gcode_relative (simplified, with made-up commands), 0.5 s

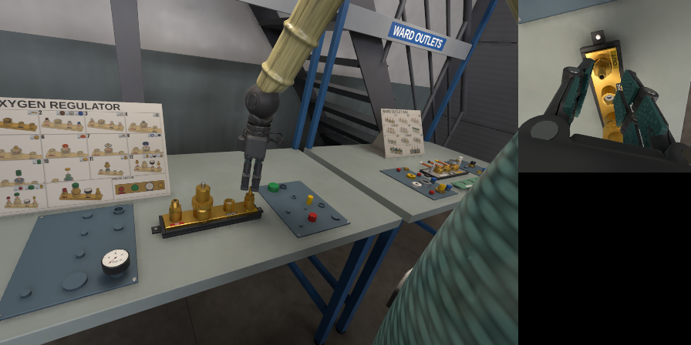R 641 -135 1001, 0 1 -100, -77 63 0, 38. Camera 181 255 1334, 66 -60 -45, -61 -78 14

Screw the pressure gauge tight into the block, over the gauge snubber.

G91 G1 X-5.8 Y51.1 Z35.6 A0.0 B-0.4 C50.3 S37.9
